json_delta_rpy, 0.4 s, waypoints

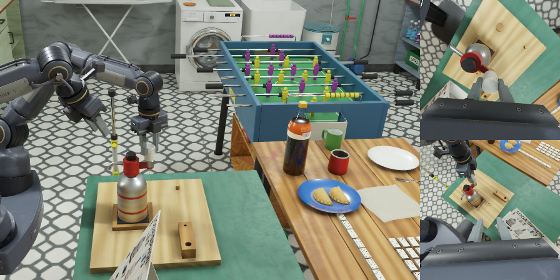R 405 -210 489, 37 34 -87, 68 -74 0, 30. L 537 34 293, 0 0 -100, 85 53 0, 34. Base. Camera 499 -1351 1041, 15 88 -46, 99 -14 5

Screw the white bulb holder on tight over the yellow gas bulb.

{"left": {"position": {"x": -1.2, "y": 0.0, "z": -0.9}, "rotation": {"roll": 0.2, "pitch": 0.0, "yaw": -49.1}, "grip": 0.23}}
